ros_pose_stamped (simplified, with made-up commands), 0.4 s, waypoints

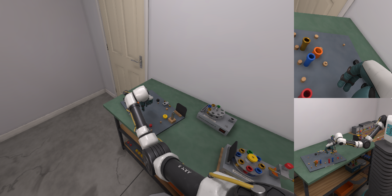R 631 -242 971, 0 0 -100, 81 -59 0, 33, tips 14 22 124, 23 70 125, 7 71 125, -10 41 66, -22 39 59. Base. Head -22 38. Camera 77 -35 1524, 72 -30 -62, -38 -93 0
pose: {position: {x: 0.6308, y: -0.2418, z: 0.9709}, orientation: {x: -0.892, y: -0.451, z: 0.000, w: 0.001}}
gripper: {position: 0.0331}
thumb: {thumb_x: 0.0144, thumb_y: 0.0225, thumb_z: 0.1243}
index: {index_x: 0.0232, index_y: 0.0705, index_z: 0.1251}
middle: {middle_x: 0.0065, middle_y: 0.0706, middle_z: 0.1251}
ring: {ring_x: -0.0100, ring_y: 0.0405, ring_z: 0.0655}
little: {little_x: -0.0215, little_y: 0.0392, little_z: 0.0593}
base: {forward: 0.0000, left: 0.0000, turn_left: 0.000}
head: {pan: -0.385, tilt: 0.663}

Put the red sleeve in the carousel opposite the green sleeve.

pose: {position: {x: 0.6521, y: -0.1930, z: 0.9651}, orientation: {x: -0.911, y: -0.412, z: 0.002, w: 0.002}}
gripper: {position: 0.0329}
thumb: {thumb_x: 0.0146, thumb_y: 0.0223, thumb_z: 0.1243}
index: {index_x: 0.0233, index_y: 0.0712, index_z: 0.1251}
ring: {ring_x: -0.0101, ring_y: 0.0405, ring_z: 0.0654}
little: {little_x: -0.0209, little_y: 0.0393, little_z: 0.0585}
